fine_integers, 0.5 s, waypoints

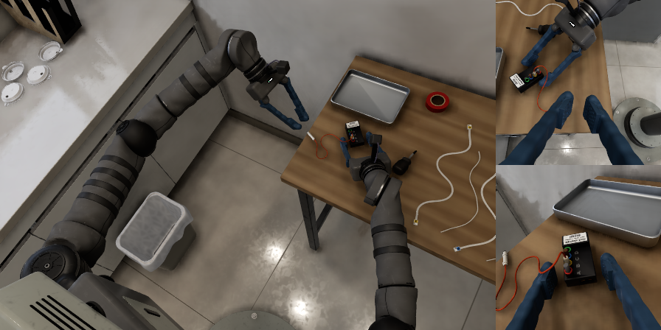R 773 14 21, 60 63 -50, 72 -69 -2, 59. L 675 133 165, -3 -68 -73, -100 4 1, 15. Camera 232 -271 1092, 25 42 -87, 61 -77 -19
77307,1366,2069,-22318,-9341,-12761,5939,67484,13326,16502,17419,-18064,6827,1500

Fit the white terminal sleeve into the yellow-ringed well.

75381,-901,2981,-22366,-9384,-12786,5980,67498,13278,16503,17435,-18108,6798,1500
